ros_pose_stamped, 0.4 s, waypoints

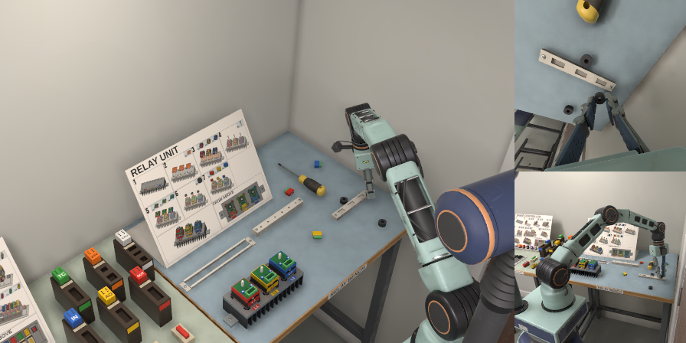R 566 -337 56, -17 -20 -97, 75 -66 0, 22. Base. Camera -337 883 1382, 58 -49 -65, -62 -78 4
pose: {position: {x: 0.5658, y: -0.3366, z: 0.0558}, orientation: {x: 0.903, y: 0.411, z: -0.117, w: 0.055}}
gripper: {position: 0.0218}
base: {forward: 0.0000, left: 0.0000, turn_left: 0.000}

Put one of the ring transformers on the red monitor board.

pose: {position: {x: 0.5440, y: -0.1945, z: 0.0929}, orientation: {x: 0.937, y: 0.324, z: -0.126, w: 0.044}}
gripper: {position: 0.0192}
